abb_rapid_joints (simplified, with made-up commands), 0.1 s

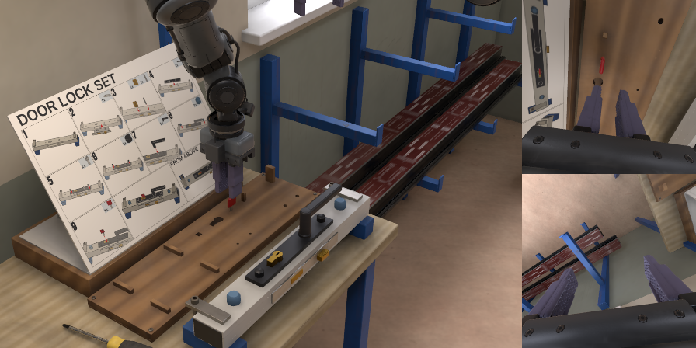R joints 30 -11 -23 78 6 -110 19, 547 -24 1226, 0 0 -100, 0 100 0, 94. L joints 44 50 -91 84 -49 -24 -134, 366 324 975, 0 0 -100, -94 -35 0, 23. Torso joints 772. Base. Camera -653 919 1719, 71 -47 -52, -55 -83 0
T_ROB_R: MoveAbsJ [29.6,-11.1,-23.0,78.4,6.3,-109.8,19.4], v10, fine, tool0;
T_ROB_R: g_MoveTo 94.0;
T_ROB_L: MoveAbsJ [44.4,49.8,-91.5,84.0,-48.6,-23.7,-133.7], v10, fine, tool0;
T_ROB_L: g_MoveTo 23.1;
Set_torso [771.8];
Set_base [0.0,0.0,0.0];

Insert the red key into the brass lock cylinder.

T_ROB_R: MoveAbsJ [29.5,-11.2,-22.9,78.4,6.3,-109.8,19.4], v10, fine, tool0;
T_ROB_L: MoveAbsJ [45.0,44.9,-91.4,77.5,-48.7,-22.4,-134.8], v300, fine, tool0;
Set_base [0.1,-0.1,0.0];
